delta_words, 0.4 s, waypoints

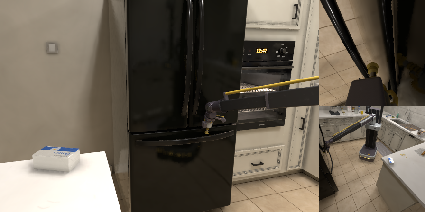R 311 562 1558, -8 97 25, -29 -26 92, 40. Camera 896, 0 24 97, 100 -1 0

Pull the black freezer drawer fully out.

R left 1 down 32 away 4
